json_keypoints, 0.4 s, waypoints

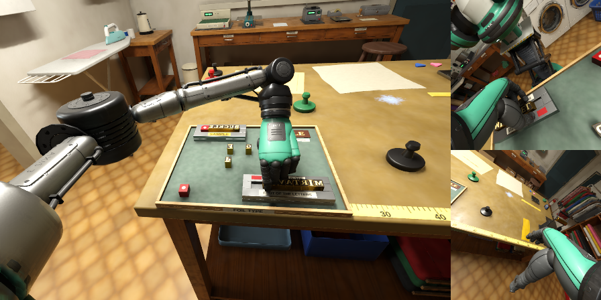R 415 -419 343, 0 0 -100, 100 0 0, 96, tips 15 -12 123, 21 106 124, 4 106 125, -13 107 122, -28 104 102. L 473 118 46, -1 -2 -100, 94 35 -1, 15, tips 16 -25 124, 15 -68 126, 7 -43 70, -10 -41 60, -22 -40 55. Base. Head 26 31. Camera 150 39 399, 68 38 -62, 43 -90 -7
{"right": {"points": [415.2, -418.6, 462.7, 357.2, -418.6, 342.7, 473.2, -418.5, 342.7], "thumb": [14.9, -12.0, 123.1], "index": [21.1, 105.6, 124.2], "middle": [3.9, 106.3, 125.3], "ring": [-12.5, 106.7, 121.6], "little": [-28.1, 104.4, 102.2]}, "left": {"points": [474.0, 120.1, 166.4, 489.6, 124.1, 46.2, 456.7, 111.6, 46.6], "thumb": [15.8, -25.2, 124.4], "index": [15.3, -68.0, 125.6], "middle": [6.7, -42.6, 69.7], "ring": [-9.8, -41.2, 60.3], "little": [-21.7, -40.0, 54.5]}, "base": [0.0, 0.0, 0.000], "head": [0.452, 0.536]}

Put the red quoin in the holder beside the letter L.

{"right": {"points": [415.1, -418.5, 462.8, 357.0, -418.5, 342.8, 473.0, -418.5, 342.8]}, "left": {"points": [470.6, 127.5, 187.4, 485.9, 132.5, 67.2, 453.7, 117.8, 67.7], "thumb": [14.8, -25.2, 124.4], "index": [15.3, -67.7, 125.6], "middle": [6.2, -42.8, 72.6], "ring": [-9.8, -40.9, 64.9], "little": [-20.8, -39.4, 59.8]}, "base": [-0.1, 0.0, 0.000]}
